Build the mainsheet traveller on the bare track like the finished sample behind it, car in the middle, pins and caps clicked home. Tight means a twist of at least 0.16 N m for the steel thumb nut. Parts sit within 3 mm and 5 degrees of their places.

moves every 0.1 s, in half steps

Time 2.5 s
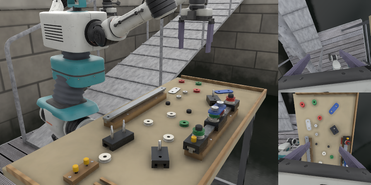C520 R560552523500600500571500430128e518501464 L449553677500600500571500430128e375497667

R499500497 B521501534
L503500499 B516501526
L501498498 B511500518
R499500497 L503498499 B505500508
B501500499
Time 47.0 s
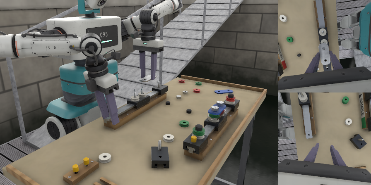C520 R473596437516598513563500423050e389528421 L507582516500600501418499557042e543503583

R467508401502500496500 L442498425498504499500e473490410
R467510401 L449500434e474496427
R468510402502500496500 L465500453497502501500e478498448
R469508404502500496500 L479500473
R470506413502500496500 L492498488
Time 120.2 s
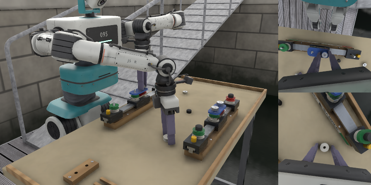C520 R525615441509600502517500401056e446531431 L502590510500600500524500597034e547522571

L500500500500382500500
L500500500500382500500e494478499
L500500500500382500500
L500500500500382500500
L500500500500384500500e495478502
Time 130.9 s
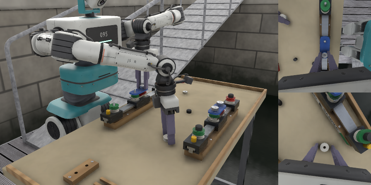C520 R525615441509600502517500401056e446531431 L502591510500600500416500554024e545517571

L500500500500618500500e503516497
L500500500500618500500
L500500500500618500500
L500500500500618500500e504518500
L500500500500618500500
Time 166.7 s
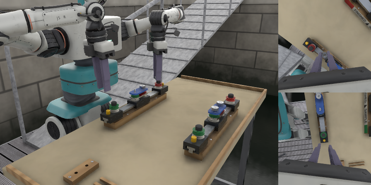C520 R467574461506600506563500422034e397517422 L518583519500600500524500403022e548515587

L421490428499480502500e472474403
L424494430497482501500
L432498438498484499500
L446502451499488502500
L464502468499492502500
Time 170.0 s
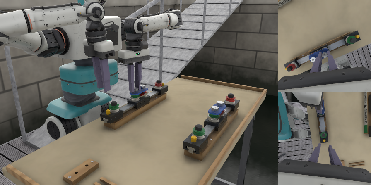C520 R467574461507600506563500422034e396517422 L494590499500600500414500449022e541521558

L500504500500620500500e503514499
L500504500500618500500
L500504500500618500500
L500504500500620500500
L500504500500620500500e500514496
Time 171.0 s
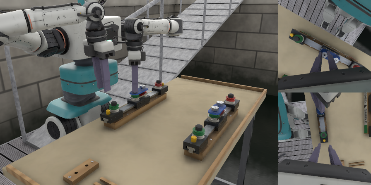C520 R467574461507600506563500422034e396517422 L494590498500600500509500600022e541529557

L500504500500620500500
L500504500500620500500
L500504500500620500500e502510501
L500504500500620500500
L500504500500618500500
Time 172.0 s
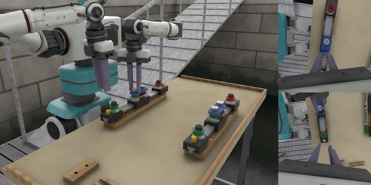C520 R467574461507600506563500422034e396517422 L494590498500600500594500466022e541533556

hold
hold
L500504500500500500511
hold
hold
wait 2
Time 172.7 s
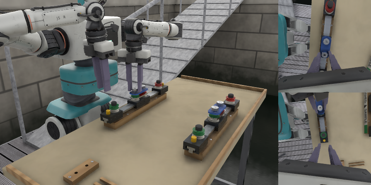C520 R467574461507600506563500422034e396517422 L494590498500600500593500464033e541533556

hold
L500500500500492500500
L500500500500450500500
L500500500500406500500
L502498501500388500500
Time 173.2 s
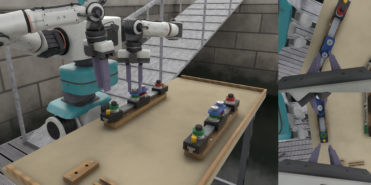C520 R467574461507600506563500422034e396517422 L494590498500600500600500500033e541533556

L502498501500384500500e502484505
L500500500500382500500
L498500499498382499500
L500500500500382500500
L501500498500382500500
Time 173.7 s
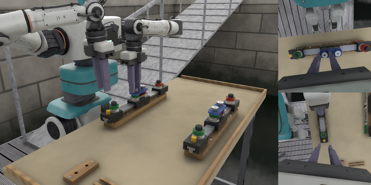C520 R467574461507600506563500422034e396517422 L494590499500600500546500589033e542530556

L501500498500382500500e499484502
L500498500500382500500
L499498502500382500500
L500500500500382500500
L500502500500382500500e499486502
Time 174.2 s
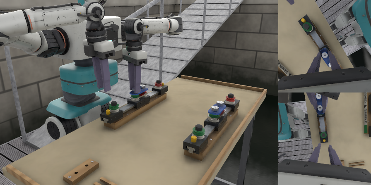C520 R467574461507600506563500422034e396517422 L494590498500600500441500581033e541527557

L500500500500384500500
L500500500500384500500
L500500500500382500500e497484501
L500500500500382500500
L500500500500382500500
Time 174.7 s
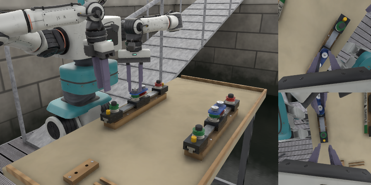C520 R467574461507600506563500422034e396517422 L494590498501600500401501484033e541523557

L498500499499382502500e497480503
L500500500499382502500
L500500500500382500500
L499500502500382500500
L500500500500382500500e496476505
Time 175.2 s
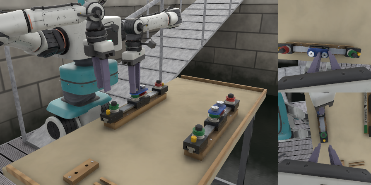C520 R467574461507600506563500422034e396517422 L494590498500600500470500405033e540518558

L500500500500388500500
L500500500500410500500
L500500500500438500500
L500500500499466502500
L500500500
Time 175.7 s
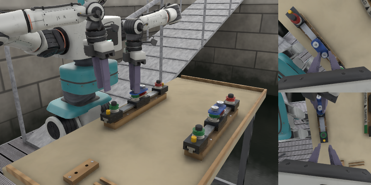C520 R467574461507600506563500422034e396517422 L494590498500600500541500409033e539514558

hold
hold
L500500500500502500467
hold
hold
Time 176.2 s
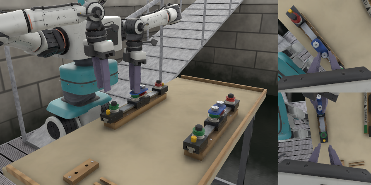C520 R467574461507600506563500422034e396517422 L494590498499600500541500409033e539515559

hold
hold
hold
L500500500500508500500
L500500500501548498500
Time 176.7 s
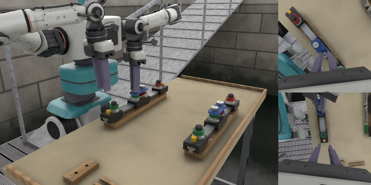C520 R467574461507600506563500422034e396517422 L494590498500600500534500406022e539515559

L500500500501592498500e502512496
L500500500500614500500
L500500500500618500500
L500500500500618500500
L500500500500618500500e504514500
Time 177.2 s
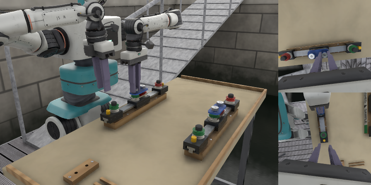C520 R467574461507600506563500422034e396517422 L494590498500600500435500424022e540520558

L500500500500618500500
L500500500500618500500
L500500500500618500500
L500500500500618500500e501510498
L500500500500618500500
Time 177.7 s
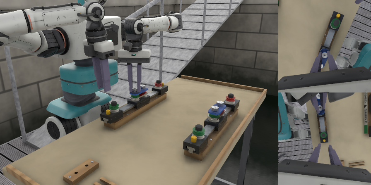C520 R467574461507600506563500422034e396517422 L494590498500600500403500524022e541524557

L500500500500616500500
L500500500500616500500
L500500500500618500500
L500500500500618500500e499506497
L500500500500618500500
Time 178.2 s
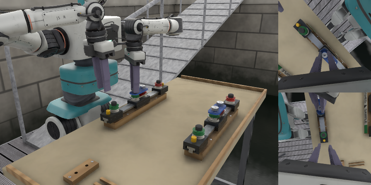C520 R467574461507600506563500422034e396517422 L494590498500600500477500597022e541528557

L500500500500618500500
L500500500500618500500
L500500500500618500500
L500500500500618500500e499506497
L500500500500618500500
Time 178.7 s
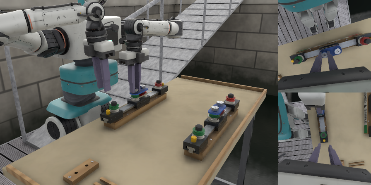C520 R467574461507600506563500422034e396517422 L494590498500600500577500564022e542531556

L500500500500618500500
L500500500500618500500
L500500500500614500500e500502500
L500500500500590500500
L500500500500562500500
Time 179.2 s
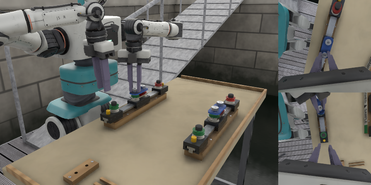C520 R467574461507600506563500422034e396517422 L494590498500600500596500474022e542533556

L500500500500534500500
hold
hold
L500500500500500500511
hold
hold
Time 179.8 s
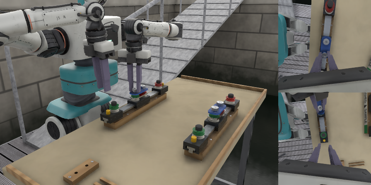C520 R467574461507600506563500422034e396517422 L494590498500600500593500464022e542534556

hold
L500500500500492500500
L500500500500450500500
L500500500500406500500
L500500500500386500500
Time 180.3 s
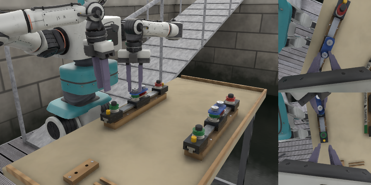C520 R467574461507600506563500422034e396517422 L494590498500600500600500499033e542533556

L500500500500384500500e498486499
L500500500500382500500
L500498500500382500500
L500500500500382500500
L500500500500382500500e499486502
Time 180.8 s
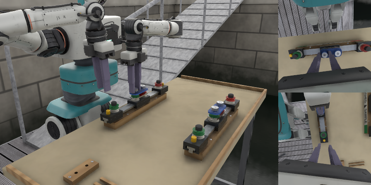C520 R467574461507600506563500422034e396517422 L494590498500600500546500589033e542531556

L500500500500382500500
L500498500500382500500
L500500500500384500500
L500500500500384500500e499484502
L500500500500382500500
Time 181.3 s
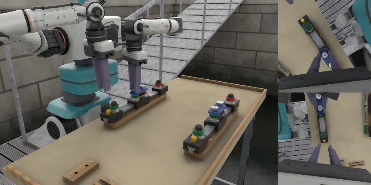C520 R467574461507600506563500422034e396517422 L494590498500600500442500581033e541527557

L500500500500382500500
L500502500500382500500e497484501
L500500500500382500500
L500498500500382500500
L500500500499382502500e498484504
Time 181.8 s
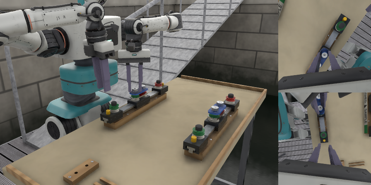C520 R467574461507600506563500422034e396517422 L494590498501600500401501484033e541523557

L500500500499382502500
L500500500500384500500
L500500500500384500500e494480499
L500500500500382500500
L500500500500382500500
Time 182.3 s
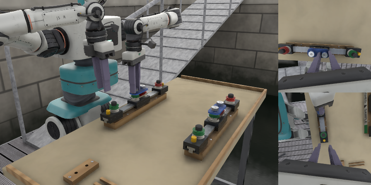C520 R467574461507600506563500422034e396517422 L494590498500600500459500409033e540518558

L500500500500386500500
L500500500499410502500e496480505
L500500500499438502500
L500498500500466500500
hold
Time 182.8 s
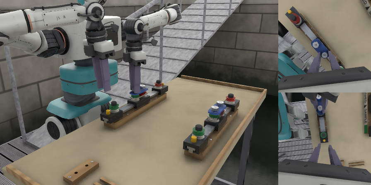C520 R467574461507600506563500422034e396517422 L494590498500600500539500408033e539514558

hold
hold
L500502500500500500467
hold
L500500500
hold
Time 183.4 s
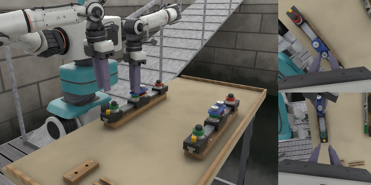C520 R467574461507600506563500422034e396517422 L494590498500600500541500409022e539514558

hold
hold
L500500500500528500500
L500500500500574500500
L500500500500606500500
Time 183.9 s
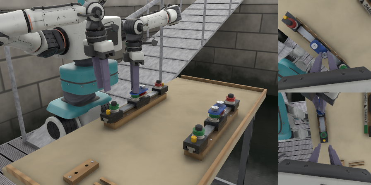C520 R467574461507600506563500422034e396517422 L494590498500600500517500401022e539516558

L500500500500616500500
L500500500500618500500e504516500
L500500500500618500500
L500500500500618500500
L500500500500618500500
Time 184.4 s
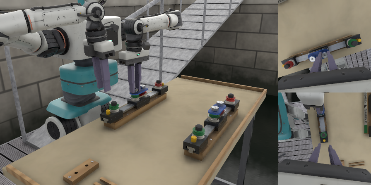C520 R467574461507600506563500422034e396517422 L494590498500600500427500432022e541522558

L500500500500618500500e503512499
L500500500500618500500
L500500500500618500500
L500500500500618500500
L500500500500618500500e501510498
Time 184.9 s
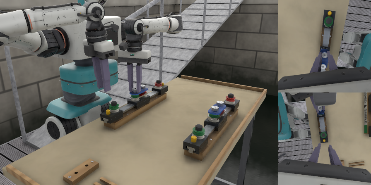C520 R467574461507600506563500422034e396517422 L494590498500600500411500545022e541527557

L500500500500618500500
L500500500500618500500
L500500500500618500500
L500500500500616500500e499508497
L500500500500616500500
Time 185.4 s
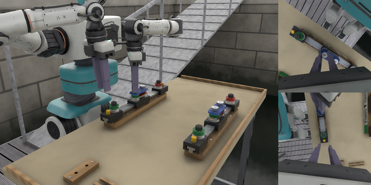C520 R467574461507600506563500422034e396517422 L494590498500600500499500600022e542530557

L500500500500618500500
L500500500500618500500
L500500500500618500500e499506497
L500500500500618500500
L500500500500618500500
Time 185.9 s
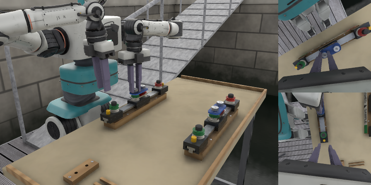C520 R467574461507600506563500422034e396517422 L494591498500600500589500546022e542532556

L500500500500618500500
L500500500500604500500e500500500
L500500500500578500500
L500500500500548500500
L500500500500520500500
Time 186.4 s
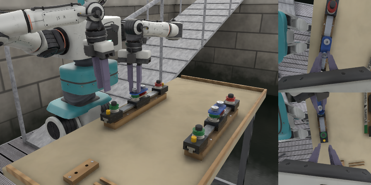C520 R467574461507600506563500422034e396517422 L494591498500600500594500466022e541533556

hold
hold
L500500500500500500511
hold
hold
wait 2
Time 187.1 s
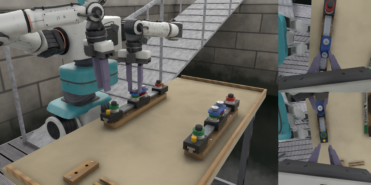C520 R467574461507600506563500422034e396517422 L494591498500600500593500464033e541534556

hold
L500500500500474500500
L500500500500426500500
L500500500500394500500
L500500500500384500500
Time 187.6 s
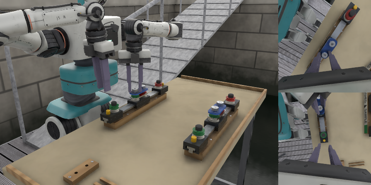C520 R467574461507600506563500422034e396517422 L494591498500600500598500521033e541533556

L500500500500382500500e501488503
L500500500500382500500
L500500500500382500500
L500500500500382500500e499486502
L500500500500382500500
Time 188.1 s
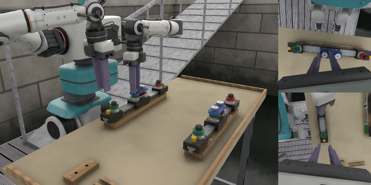C520 R467574461507600506563500422034e396517422 L494591498500600500525500597033e542530557

L500500500500382500500
L500500500500384500500
L500500500500384500500
L500500500500382500500e497480501
L500500500502382501500
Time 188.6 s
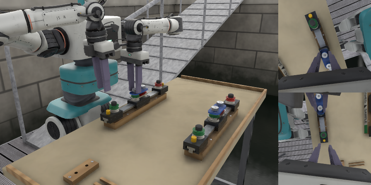C520 R467574461507600506563500422034e396517422 L494591498500600500425500566033e541527557

L500498500500382500500
L500500500500382500500
L500500500500382500500
L500500500500382500500e498480504
L500500500500382500500
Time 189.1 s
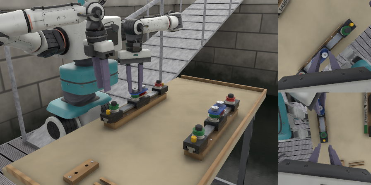C520 R467574461507600506563500422034e396517422 L494591498501600500407500463033e541523557

L500500500500382500500
L500500500499384502500
L500500500499384502500e497480503
L500500500500382500500
L498500499500382500500
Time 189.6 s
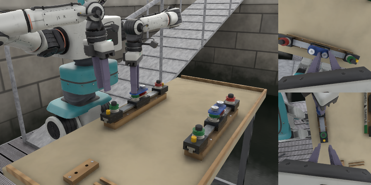C520 R467574461507600506563500422034e396517422 L494591498500600500491500400033e540518558

L500500500500396500500
L500500500500422500500
L500500500500452500500e497486503
hold
hold
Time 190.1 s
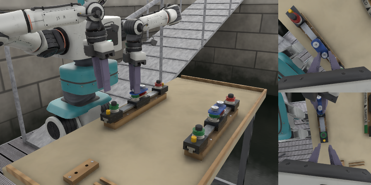C520 R467574461507600506563500422034e396517422 L494591498500600500541500409033e539515558

hold
L500500500500500500467
hold
hold
hold
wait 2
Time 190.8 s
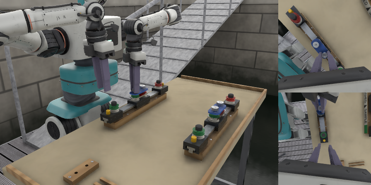C520 R467574461507600506563500422034e396517422 L494591498500600500541500409022e539515558

L500500500500526500500
L500500500500574500500
L500500500499606502500
L500500500499616502500e504516500
L500500500500618500500
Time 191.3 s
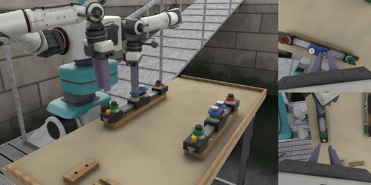C520 R467574461507600506563500422034e396517422 L494591498500600500474500404022e540519558

L500500500500618500500
L500500500500618500500
L500500500500618500500
L500500500500618500500e503514499
L500500500500616500500
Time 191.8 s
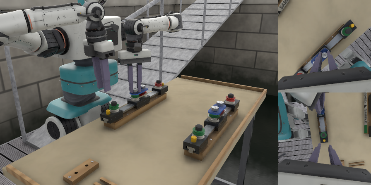C520 R467574461507600506563500422034e396517422 L494591498500600500405500470022e541524557

L500500500500618500500
L500500500500618500500
L500500500500618500500e499506497
L500500500500618500500
L500500500500618500500
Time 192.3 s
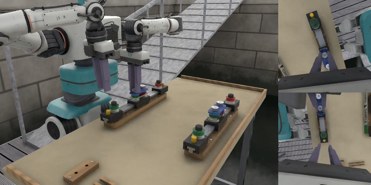C520 R467574461507600506563500422034e396517422 L494591498500600500438500579022e541528557

L500500500500618500500
L500500500500618500500
L500500500500618500500e499506497
L500500500500618500500
L500500500500618500500
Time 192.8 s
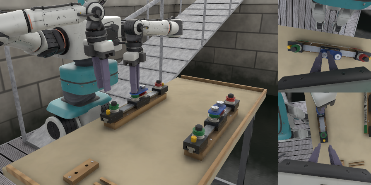C520 R467574461507600506563500422034e396517422 L494591498500600500543500591022e542531556

L500500500500618500500
L500500500500618500500e500502500
L500500500500618500500
L500500500500616500500
L500500500500602500500
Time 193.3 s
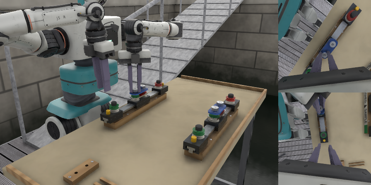C520 R467574461507600506563500422034e396517422 L494591498500600500600500503022e542533556

L500500500500578500500
L500500500500548500500
L500500500500520500500
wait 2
L500500500500500500511
hold
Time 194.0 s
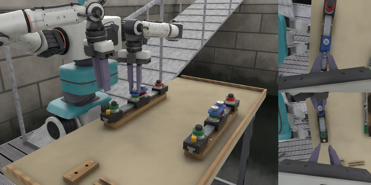C520 R467574461507600506563500422034e396517422 L494591498500600500593500464022e542534556

hold
hold
hold
hold
L500500500500492500500
